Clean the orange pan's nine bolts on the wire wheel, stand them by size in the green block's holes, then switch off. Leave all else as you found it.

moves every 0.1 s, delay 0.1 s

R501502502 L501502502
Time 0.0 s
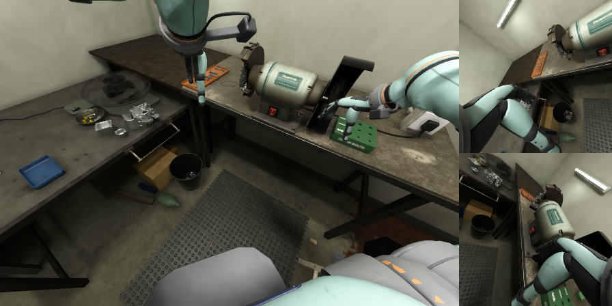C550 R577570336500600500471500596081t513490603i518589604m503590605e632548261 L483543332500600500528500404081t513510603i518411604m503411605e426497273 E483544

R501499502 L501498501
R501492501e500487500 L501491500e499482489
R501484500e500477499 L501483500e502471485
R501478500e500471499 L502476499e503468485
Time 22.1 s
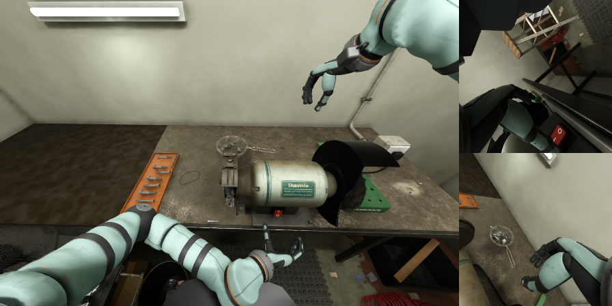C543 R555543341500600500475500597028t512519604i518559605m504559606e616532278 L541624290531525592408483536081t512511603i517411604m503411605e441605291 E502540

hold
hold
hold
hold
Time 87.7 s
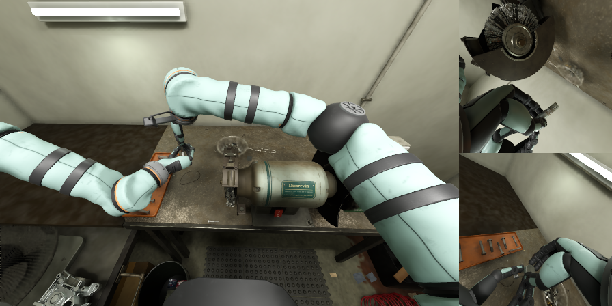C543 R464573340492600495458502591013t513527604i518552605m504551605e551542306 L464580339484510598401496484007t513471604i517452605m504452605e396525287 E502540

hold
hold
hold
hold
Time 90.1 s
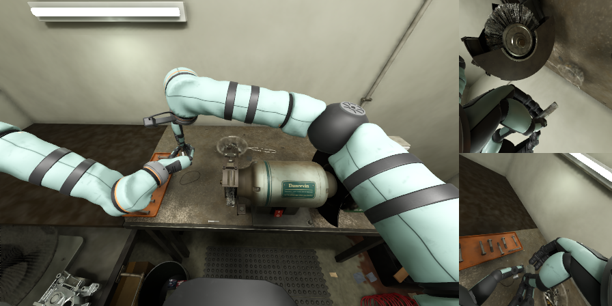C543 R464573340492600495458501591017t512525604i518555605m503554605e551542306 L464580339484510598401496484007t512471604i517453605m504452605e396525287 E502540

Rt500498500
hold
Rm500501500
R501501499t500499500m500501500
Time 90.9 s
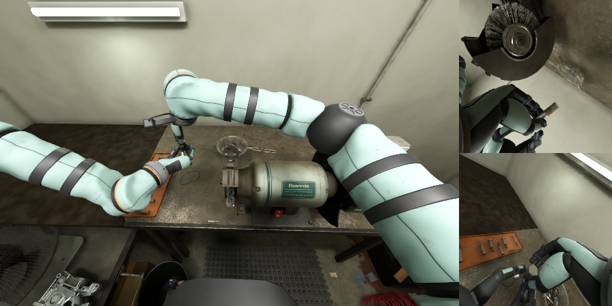C543 R464574340492600495457501590023t512522604i518558605m503558606e550542306 L464580339484510598401496484007t512471604i517453605m504451605e396525287 E502540

hold
hold
Rt501502500m500499500 Lt501485495m500506497
Rt501507500i500495500m500494500
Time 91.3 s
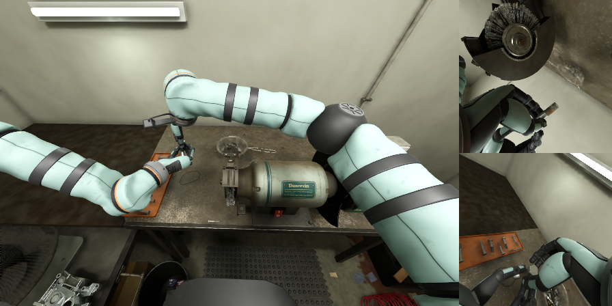C543 R464574340492600495457501590025t512521605i518558605m503558606e550542306 L464580339484510598401496484007t512471604i517453605m504451605e396525287 E502540

hold
Rt500506500i500495500m500494500
Rt500501499i500495500m500500499
Rt500503499i500498500m500498499
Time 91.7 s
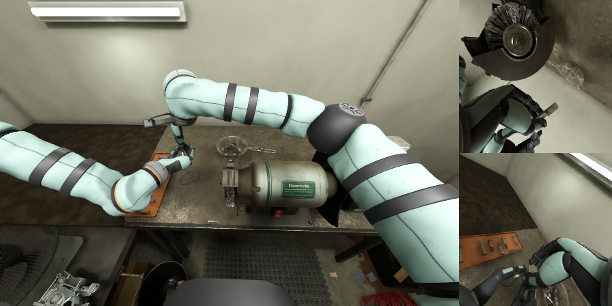C543 R464573340492600495457501590016t513526605i518554605m503554606e550542306 L465580339484510598401496484007t512472604i517453605m503452605e396525287 E502540

Rt500508498i500497499m500496498
Rt501513496i499495498m500494498
Rt501512497
hold
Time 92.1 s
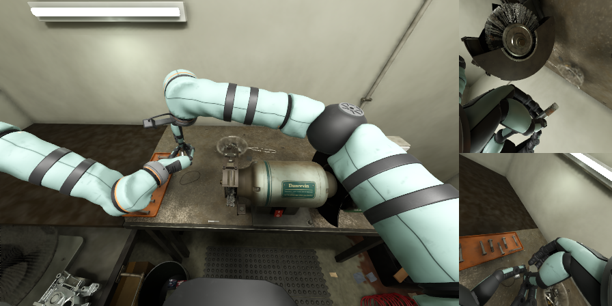C543 R464574340492600495457501590014t513527605i518552605m503554606e550542306 L465580339484510598401496484007t512472604i517453605m503452605e396525287 E502540

Rt501510497m501493498
hold
hold
hold
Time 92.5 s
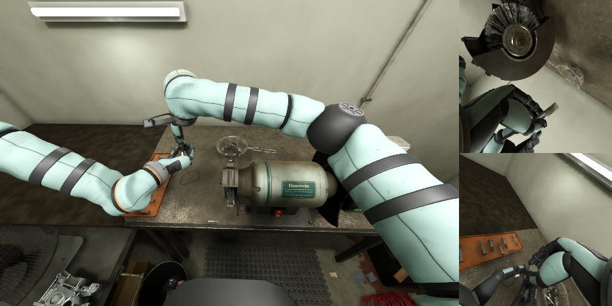C543 R464574340492600495457501590013t513528605i517552605m503554606e550542306 L465580339484510598401496484007t512472604i517453605m503452605e396525287 E502540

hold
hold
Lt502484494i500509496
hold
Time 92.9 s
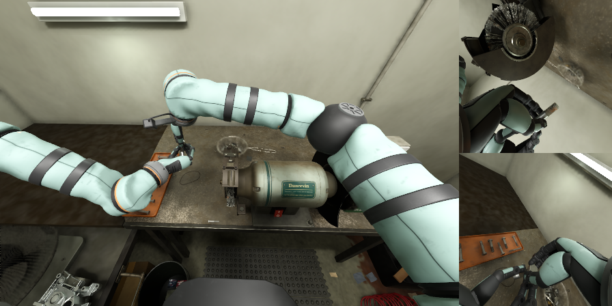C543 R464574340492600495457501590013t513528605i517552605m504554606e550542306 L465580339484510598401496484007t512472604i517453605m503452605e396525287 E502540

hold
hold
hold
hold
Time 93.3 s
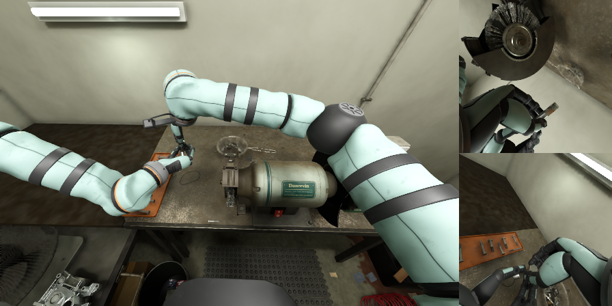C543 R464574340492600495457501590013t513528605i517552605m504554606e550542306 L465580339484510598401496484007t512472604i517453605m503451605e396525287 E502540

hold
hold
hold
hold
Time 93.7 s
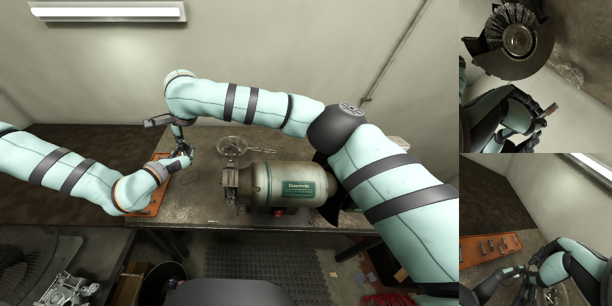C543 R464574340492600495457501590013t513528605i517552605m504554606e550542306 L465580339484510598401496484007t512472604i517453605m503451605e396525287 E502540

hold
hold
hold
Rt500509497
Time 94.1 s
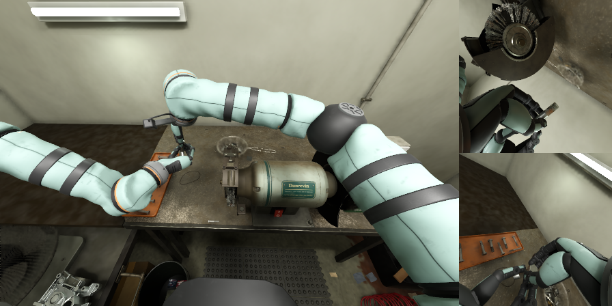C543 R464574340492600495457501590013t513528605i517552605m504554606e550542306 L465580339484510598401496484007t512472604i517453605m503451605e396525287 E502540

hold
hold
hold
hold
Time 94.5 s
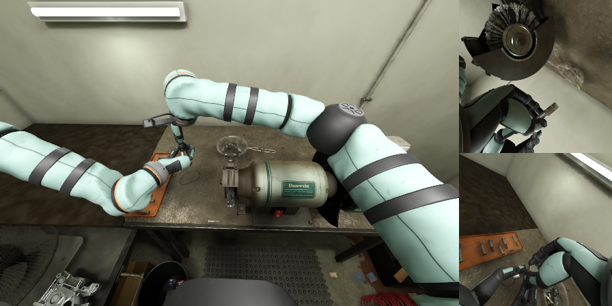C543 R464574340492600495457501590013t513528604i517552605m504554606e550542306 L465580339484510598401496484007t512472604i517453605m503451605e396525287 E502540

hold
hold
hold
hold
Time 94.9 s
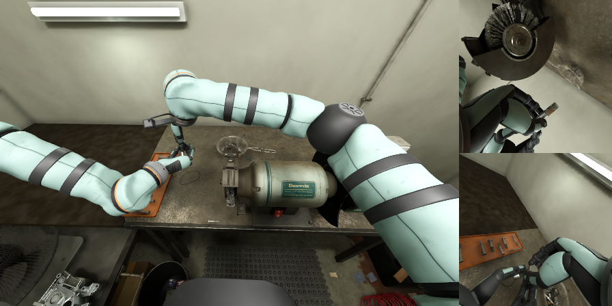C543 R464574340492600495457501590013t513528604i517552605m504554606e550542306 L465580339484510598401496484007t512472604i517453605m503451605e396525287 E502540

hold
Lt503484495
hold
Lt502490497i500505498m500504498
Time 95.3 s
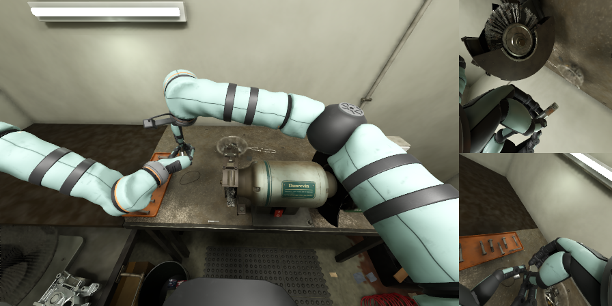C543 R464574340492600495457501590013t513528604i517552605m504554606e550542306 L465580339484510598401496484007t512472604i517453605m503451605e396525287 E502540

Lt500498500i500501500m500501500
Lt499501500i500499500m500499500
Lt499502500i500499500m500498500
Li500498500m500498500
